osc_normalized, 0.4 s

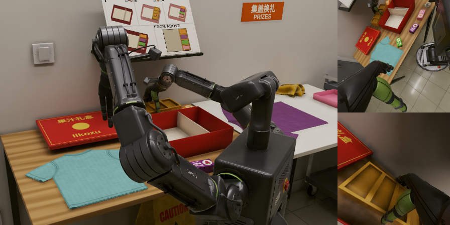R 633 -395 82, 4 -3 -100, 90 -44 5, 96, tips 15 -12 123, 21 106 124, 4 103 125, -12 103 122, -28 99 105. L 306 290 325, -24 33 -91, -52 75 41, 96, tips 15 12 123, 21 -106 124, 4 -106 125, -13 -107 122, -28 -104 102. Base. Camera -246 1032 731, 45 -81 -37, -87 -50 4

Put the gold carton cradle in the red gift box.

[-0.045, 0.021, 0.219, -0.045, -0.088, -0.043, -0.79, 0.000, 0.000, 0.000, 0.000, 0.000, 0.000, 0.000, 0.000, 0.000, 0.000, 0.000, 0.000, 0.000, 0.000, 0.000, 0.000, 0.000, 0.000, 0.000, 0.000, 0.000, -1.00, 0.000, 0.000, 0.000, 0.000, 0.000, 0.000, 0.000, 0.000, 0.000, 0.000, 0.000, 0.000, 0.000, 0.000, 0.000, 0.000, 0.000, 0.000]
